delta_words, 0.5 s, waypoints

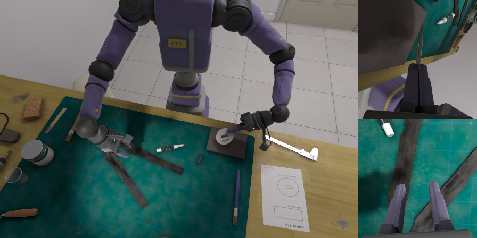R -216 695 286, 45 89 -6, -12 -1 -99, 28. L 175 717 374, -83 55 -6, -54 -83 -16, 0. Camera 788, -3 86 51, 100 4 0

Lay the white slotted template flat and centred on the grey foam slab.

R tipaway 0 L right 9 down 17 near 9 ccw 1
